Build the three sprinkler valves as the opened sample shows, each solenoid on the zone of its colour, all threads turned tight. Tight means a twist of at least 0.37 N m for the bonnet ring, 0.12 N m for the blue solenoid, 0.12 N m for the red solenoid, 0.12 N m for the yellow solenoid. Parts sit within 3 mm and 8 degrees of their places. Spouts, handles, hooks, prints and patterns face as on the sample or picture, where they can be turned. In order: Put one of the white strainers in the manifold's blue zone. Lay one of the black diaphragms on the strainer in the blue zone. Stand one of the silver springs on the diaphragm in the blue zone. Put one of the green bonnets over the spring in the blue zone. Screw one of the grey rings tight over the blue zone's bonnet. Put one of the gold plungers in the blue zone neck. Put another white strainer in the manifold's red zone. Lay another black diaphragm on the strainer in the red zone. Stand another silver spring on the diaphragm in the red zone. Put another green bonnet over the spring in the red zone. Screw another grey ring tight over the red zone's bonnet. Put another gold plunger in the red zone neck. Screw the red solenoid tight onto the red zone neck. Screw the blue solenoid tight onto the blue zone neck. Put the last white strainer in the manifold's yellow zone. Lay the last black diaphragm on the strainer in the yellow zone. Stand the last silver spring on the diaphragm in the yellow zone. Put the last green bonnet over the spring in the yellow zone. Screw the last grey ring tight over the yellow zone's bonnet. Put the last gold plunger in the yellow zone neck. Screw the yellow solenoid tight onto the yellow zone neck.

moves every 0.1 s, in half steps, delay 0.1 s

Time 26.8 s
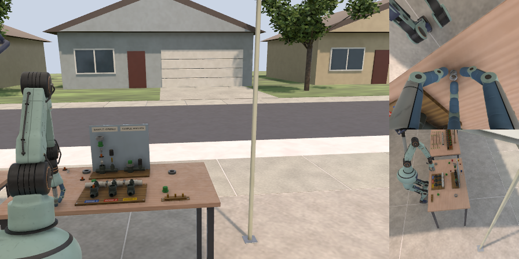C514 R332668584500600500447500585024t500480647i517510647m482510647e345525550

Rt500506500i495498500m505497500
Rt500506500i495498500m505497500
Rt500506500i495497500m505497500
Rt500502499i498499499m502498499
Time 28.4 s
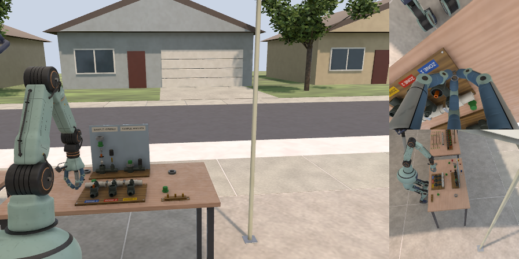C514 R357651597499600500447499585011t500488647i512507647m487507647e355520542

R566486534
R541498523
R520506510
R507506503
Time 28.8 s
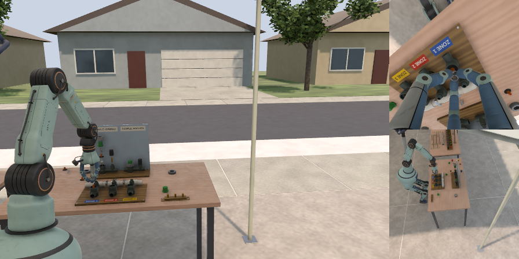C514 R372648605499600500447500585011t500488647i512507647m487507647e360522546

hold
hold
hold
hold
hold
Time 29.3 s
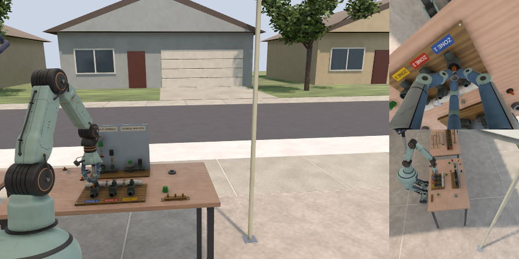C514 R372648605500600500447500585011t500488647i512507647m487507647e360522546

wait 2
R500504500t500503499m506498497
R502508499
R502514499
R500520500
R500522500
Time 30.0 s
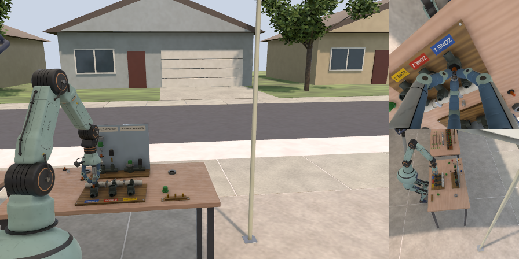C514 R373651605500600500447500585011t500487647i512507647m488508647e360523548

R500520500
R500514500
R500508500
hold
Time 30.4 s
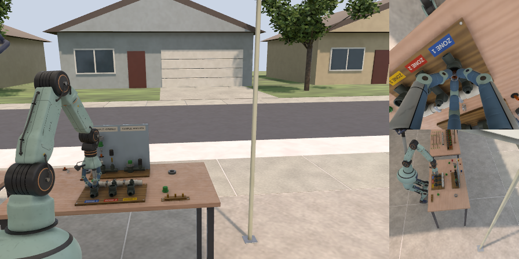C514 R373654605500600500447500585011t500487647i512507647m488508647e360524550

hold
Rm504497498
hold
hold
Rt500502499i497499499m502498499
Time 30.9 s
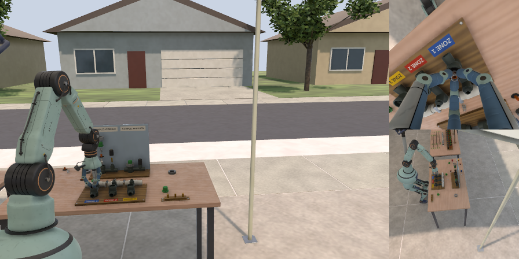C514 R373654605500600500447500585011t500487647i512507647m488507647e360524550

Rt500501500i500500501m500501500
Rt500498500i502501500m498501500
Rt500495500i504502500m497503500
Rt500488500i509505499m491505500
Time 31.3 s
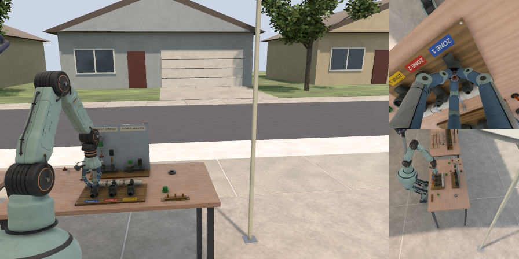C514 R373654605500600500447500585014t500487647i513508647m486508647e360524550

Rt500483499i513508499m487507499
Ri514508499m486507499
Rt500495500i507504500m494503500
Ri500500501m500500501
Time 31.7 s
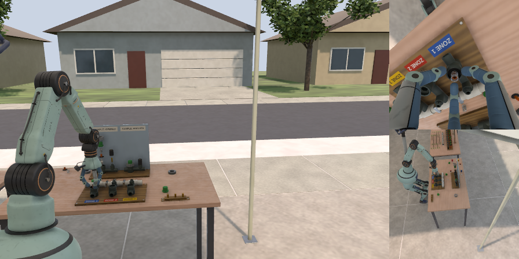C514 R373655605500600500447500585039t500472646i524514646m476514646e360524550

Rt500503501
Rt500502500
hold
R500498500
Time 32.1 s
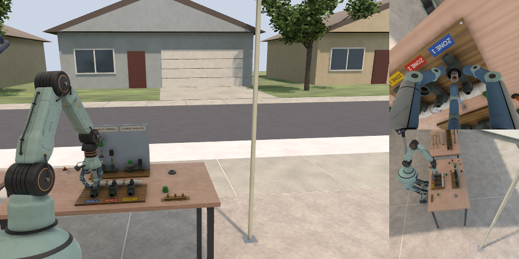C514 R373655605500600500447500585039t500473647i524514647m476514647e360524550

R500494500
R497484500
R492470503
R478464513
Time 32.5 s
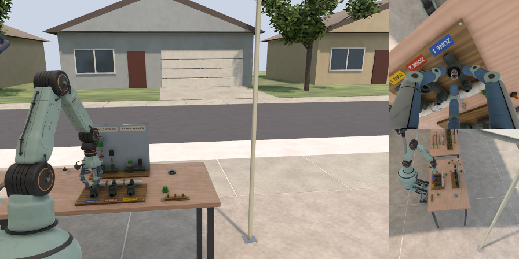C514 R372652605500600500447500585039t500473647i524514647m476514647e360524549

R455468530
R433476543
R417488552
R406496557500500500500
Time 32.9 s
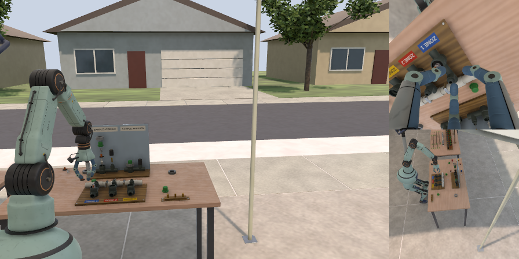C514 R358645614500600500447500585039t500473647i524514647m476514647e355524549

R403502560
R403504560
R404504561
R404506561
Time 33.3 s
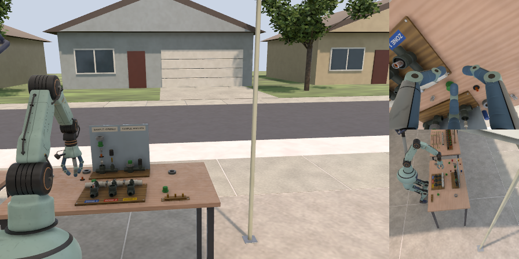C514 R337646627501600499447501585039t500473647i524514647m476514647e348530558

R404506561
R404506558
R403506560
R401506561
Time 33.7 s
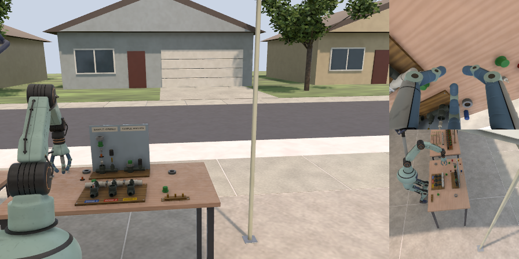C514 R318647638500600499447501585039t500473647i524514647m476514647e341538565

R404510561
R409518558
R415526553
R433534543
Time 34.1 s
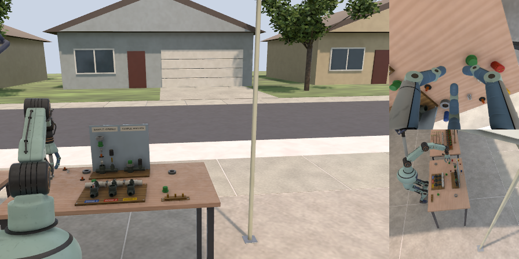C514 R297650651500600499447501585039t500473647i524514647m476514647e329554575

R455540530
R476536517
R490524507
R498510501
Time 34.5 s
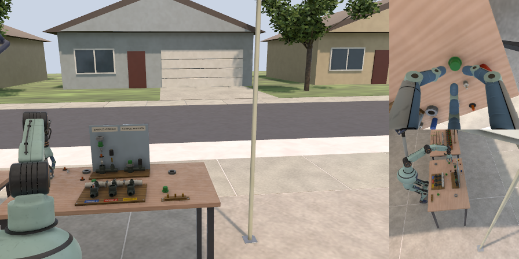C514 R288658656500600499447501585039t500473647i524514647m476514647e322570580

hold
hold
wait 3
R499502498
R497506495
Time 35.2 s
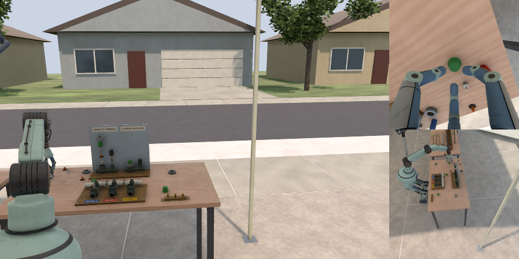C514 R288659656500600500447500585039t500473647i524514647m476514647e322570580

R494516492
R493524490
R495528493
R499526498
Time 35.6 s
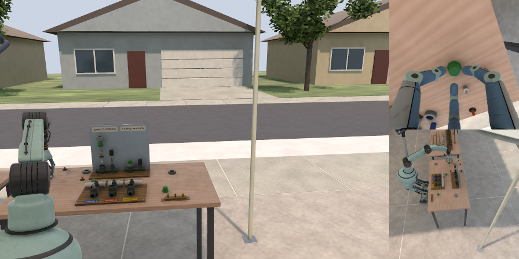C514 R287662655500600500447500585039t500473647i524514647m476514647e322570580

R500518500
R500508500
hold
hold
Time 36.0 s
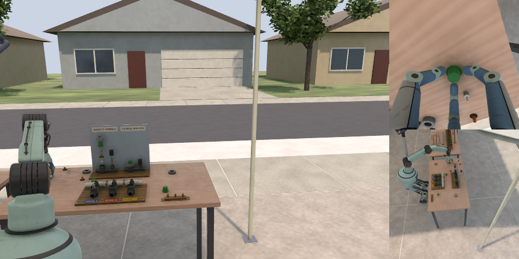C514 R287666655500600500447500585039t500473647i524514647m476514647e321572580

R500500500
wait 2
Rt500505500i495497500m505497500
hold
Rt500505500i495497500m505497500
Rt500505500i495497500m505497500
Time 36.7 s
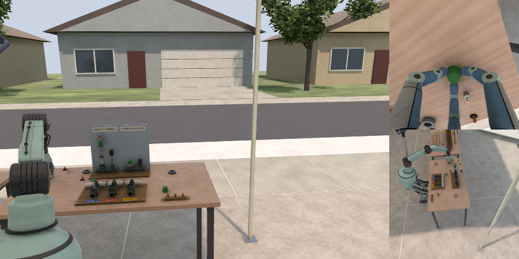C514 R287666655500600500447500585029t500478647i520511647m480511647e321572580

Rt500505500i495497500m505497500
Rt500505500i495497500m505497500
Rt500500499m501499500
Rt500504498i495497497m506497497
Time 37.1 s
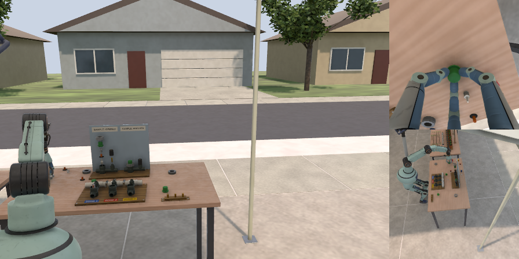C514 R287666655500600500447500585023t500481647i517510648m483510648e321572580

Rt500506497i492495495m509495495
Rt500506498i494497496m508496496
R500498500t500504498i495498497m505497497
R500492500i495498498
